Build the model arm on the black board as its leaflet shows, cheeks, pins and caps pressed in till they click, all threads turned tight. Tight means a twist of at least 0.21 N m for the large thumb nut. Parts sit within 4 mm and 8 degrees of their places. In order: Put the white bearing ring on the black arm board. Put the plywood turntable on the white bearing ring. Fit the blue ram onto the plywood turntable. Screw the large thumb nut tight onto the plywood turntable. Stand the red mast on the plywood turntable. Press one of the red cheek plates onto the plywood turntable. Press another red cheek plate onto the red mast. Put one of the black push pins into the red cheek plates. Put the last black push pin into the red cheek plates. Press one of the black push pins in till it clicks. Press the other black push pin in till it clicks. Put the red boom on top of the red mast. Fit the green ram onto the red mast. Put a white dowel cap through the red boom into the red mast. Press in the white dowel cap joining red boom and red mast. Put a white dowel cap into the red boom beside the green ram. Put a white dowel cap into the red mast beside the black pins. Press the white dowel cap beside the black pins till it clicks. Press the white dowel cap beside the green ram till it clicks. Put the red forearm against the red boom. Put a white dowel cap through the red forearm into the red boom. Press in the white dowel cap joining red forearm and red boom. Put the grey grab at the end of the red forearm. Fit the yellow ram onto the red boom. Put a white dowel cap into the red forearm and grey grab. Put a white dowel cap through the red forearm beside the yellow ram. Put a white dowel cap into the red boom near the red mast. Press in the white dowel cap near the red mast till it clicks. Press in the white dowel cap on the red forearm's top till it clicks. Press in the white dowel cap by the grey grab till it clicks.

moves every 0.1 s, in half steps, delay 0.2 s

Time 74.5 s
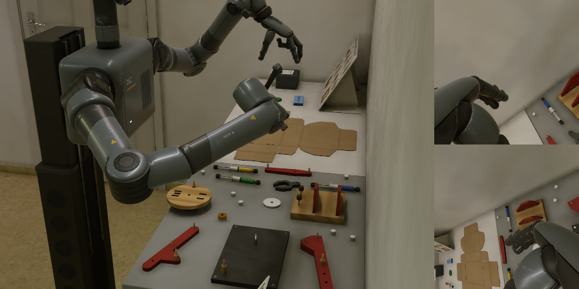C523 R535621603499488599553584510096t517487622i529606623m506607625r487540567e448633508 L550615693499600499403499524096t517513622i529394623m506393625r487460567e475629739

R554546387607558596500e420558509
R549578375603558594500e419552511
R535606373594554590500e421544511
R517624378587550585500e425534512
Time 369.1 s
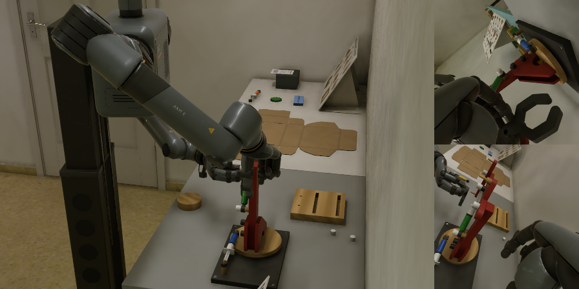C523 R521647533499600500556501583035t517511623i527581625m506544575r487541566e438552508 L516683621596501472527506596016t517469623i525437625m506437624r486457556e422644718

L509498497
L507498498
L506500500
L504500499
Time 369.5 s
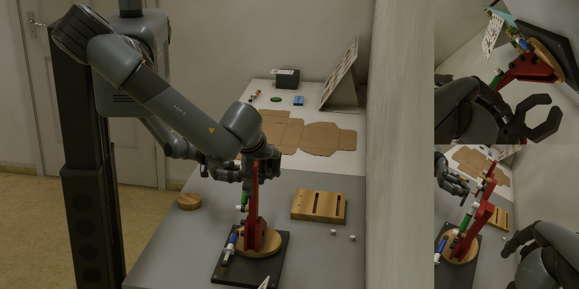C523 R521647533499600500556501583035t517511623i527581625m506544575r487541566e438552508 L517683620596502472527505596016t517469623i525437625m506437624r486457556e423645717

L504500499
L504500499
L505500497
L505500497
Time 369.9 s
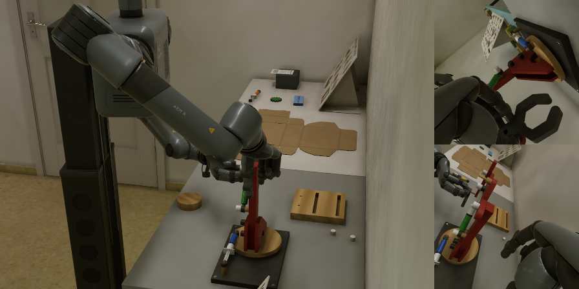C523 R521647533499600500556501583035t517511623i527581625m506544575r487541566e438552508 L518683620596502472527505596016t517469623i525437625m506437624r486457556e424646717

L506500500
L508500500
L509500499
L509500497
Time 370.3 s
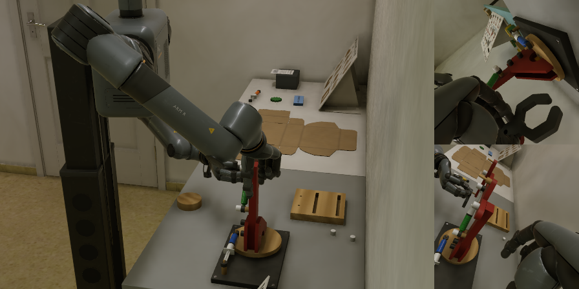C523 R521647533499600500556501583035t517511623i527581625m506544575r487541566e438552508 L520683620596502472527505596016t517469623i525437625m506437624r486457556e425646716

L509498497
L507498498
L504500499
L504500501
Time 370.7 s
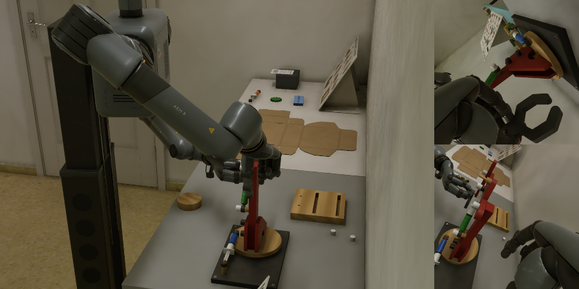C523 R521647533499600500556501583035t517511623i527581625m506544575r487541566e438552508 L522683619596502472527505596016t517469623i525437625m506437624r486457556e426647716

L504500501
hold
hold
Lt502485496i499510497m500506498
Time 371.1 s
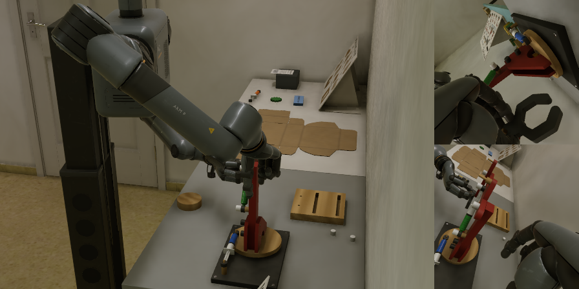C523 R521647533499600500556501583035t517511623i527581625m506544575r487541566e438552508 L523683619596502472527505596016t517469623i525437625m506437624r486457556e427647716

Lt501494498i500504499m500503499
Lt500501500i500499500m500499500
Lt500501500
Lt500501500i500498500m500498500
Lt500502500i500498500m500498500
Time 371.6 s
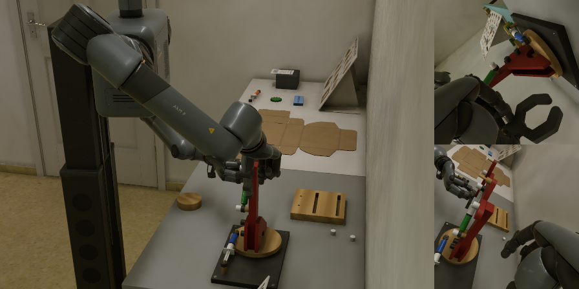C523 R521647533499600500556501583035t517511623i527581625m506544575r487541566e438552508 L523683619596502472527505596018t517471623i525436625m506437624r486457556e427647716

Lt500504500i500495500m500495500r500500501
Lt500506500i501494500m500494500r500501505
Lr500503506
Lr500502507
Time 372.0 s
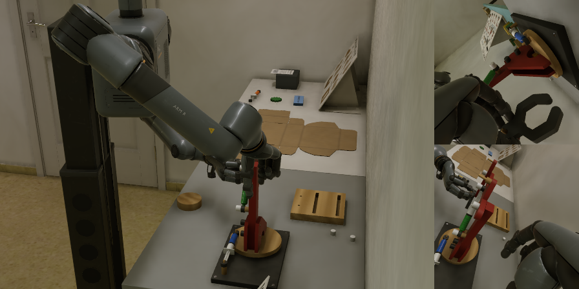C523 R521647533499600500556501583035t517511623i527581625m506544575r487541566e438552508 L523683619596502472527505596023t517473624i525433625m506433624r486457556e427647716

Lr500501505
Lr500500504
hold
hold
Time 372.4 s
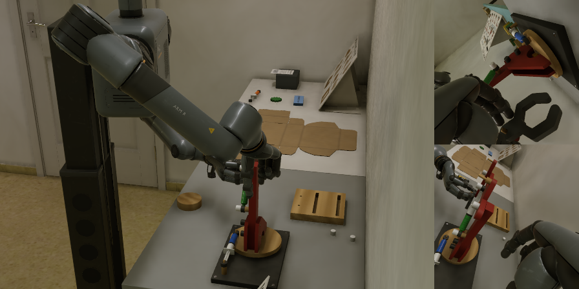C523 R521647533499600500556501583035t517511623i527581625m506544575r487541566e438552508 L523683619596502472527505596033t517478623i526428625m506429624r487460565e427647716

L482498505r500500501
L461498511
L452500512
L454500513
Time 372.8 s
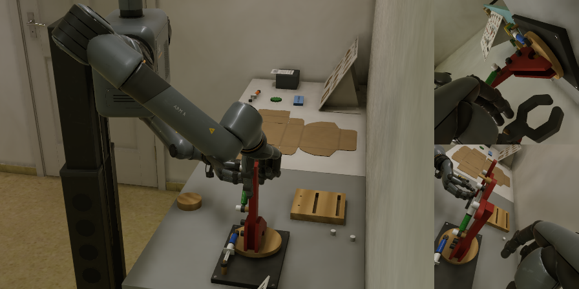C523 R521647533499600500556501583035t517511623i527581625m506544575r487541566e438552508 L520683620596502472527506596033t517478623i526428625m506429624r487460566e426647716

L470500510
L489500503
L498500499
hold
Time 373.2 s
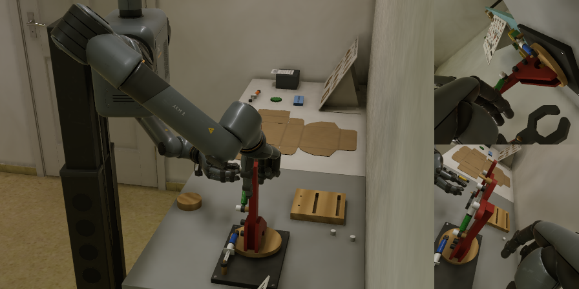C523 R521647533499600500556501583035t517511623i527581625m506544575r487541566e438552508 L512683622596502472527505596033t517478623i526428625m506429624r487460567e419642719

hold
hold
B496500500
B484500500
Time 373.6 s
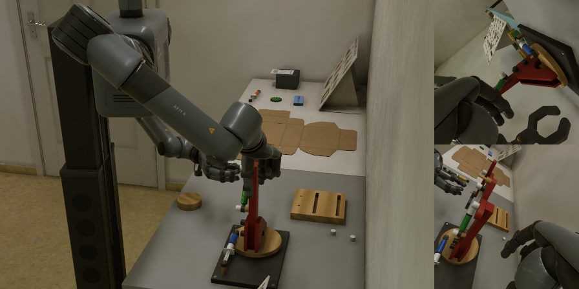C523 R521647533499600500556501583035t517511623i527581625m506544575r487541566e438552508 L512683622596502472527505596033t517478623i526428625m506429624r487460567e419642719

B470500500
B464500499
B469500499
B482500499
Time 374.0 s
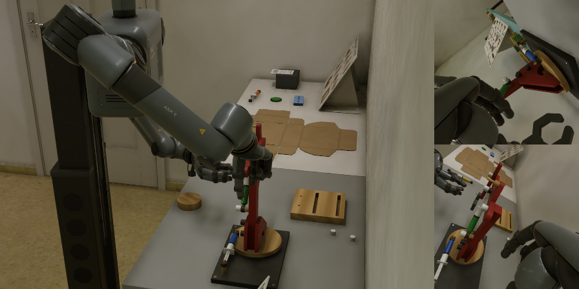C523 R511647534498600500556501583035t517511623i527581625m506544575r487541566e427552508 L501683623596502473527505596033t517478623i526428625m506429624r487460567e408642719

R513504500500500500500
hold
hold
hold
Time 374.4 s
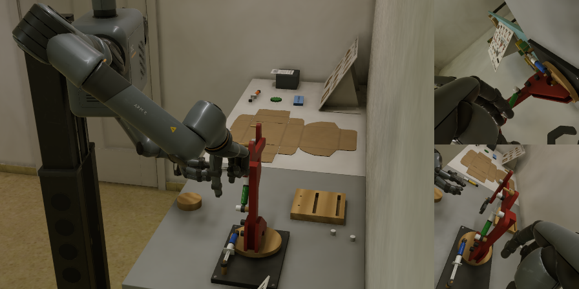C523 R506647534499600500556500583035t517511623i527581625m506544575r487541566e422552509 L497683623596502472528505596033t517478623i526428625m506429624r487460567e404642719

hold
hold
hold
hold
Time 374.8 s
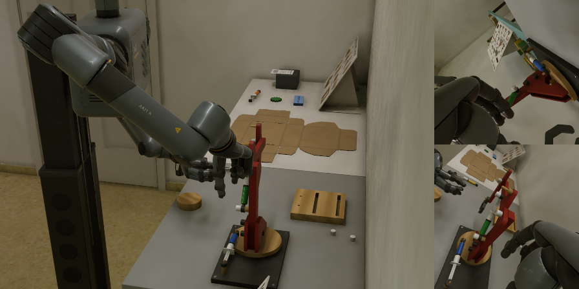C523 R505647534499600500556500583035t517511623i527581625m506544575r487541566e422552509 L496682623596501472527505596033t517478623i526428625m506429624r487460567e404642719

hold
R524494511501492504500 L503508518506500514500t500499500i500503499m500501500
R549486525501484511500 L506516533513498531500t500497500
R576482538498480514500 L515522532519496546500t501489498i499507499m500504499r500500498
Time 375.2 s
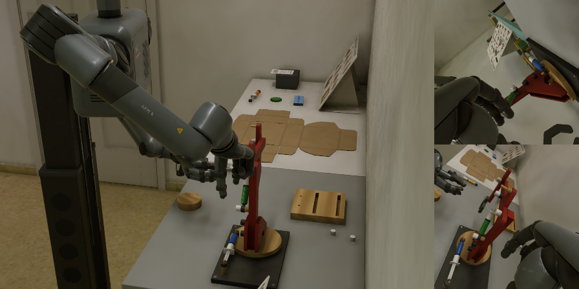C523 R508647535498600500554501584035t517511623i527581625m506544575r487541566e424554507 L497684625596507472527505596032t517478623i526429625m506429624r487460567e404642720

R592480547495480517500 L521526525523496555500t500499500i500500501m500501500r500499500
R588472561490488514500 L523524526527494556500t501491498i500504499m500505499r500500499
R575462575486498504500 L524518532529494557500t500504501i500498500m500500501r500500501
R549448584492510493500 L523516553526494558500e550518507
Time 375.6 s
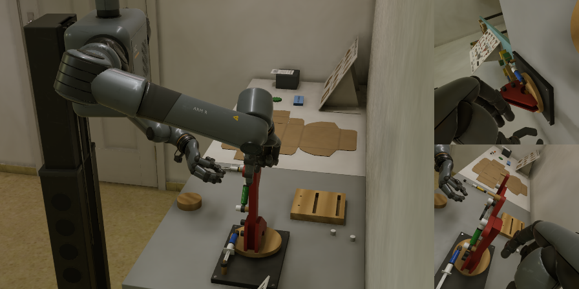C523 R523643543488599497543508590035t517511623i527581625m506544575r487541566e437571502 L500690630589541478524499597024t517472623i525433625m506431624r487459566e402640721

R529440584499518483500 L526514573524492560500
R515446567508520481500 L528512592522494557500
R507458544513516485500 L532514608517496553500e588474567
R506476523509508490500 L531514616511498547500e572460564
